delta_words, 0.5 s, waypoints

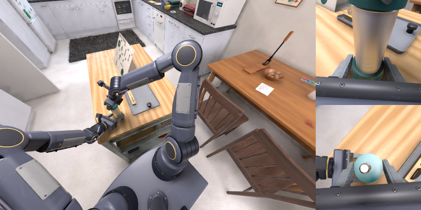R -285 526 391, -47 86 18, 35 0 94, 59. L -286 652 389, 39 40 83, 90 1 -43, 65. Base. Camera 680, 0 81 59, 100 0 0

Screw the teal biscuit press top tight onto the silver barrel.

R down 1 away 1 cw 53 close 10 L right 0 tipaway 0 close 10 B500500500
